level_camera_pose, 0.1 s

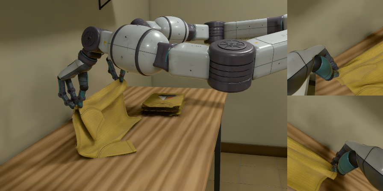R -133 321 1539, 0 100 0, -96 0 29, 0, tips 21 46 154, 32 62 155, 6 63 154. L -257 320 1140, -1 100 -1, 96 0 -30, 0, tips 21 -43 154, 28 -62 154, 7 -62 154. Base. Camera 1325, -1 26 97, 100 4 0
R467580635500600500404500529000t500500500i500500500m500500500 L436580535499600499596500470000t500500500i500500500m500500500 B500500500

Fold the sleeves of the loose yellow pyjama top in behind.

Rt504532487i496480491m501493496 Lt504468487i501521491m500508495
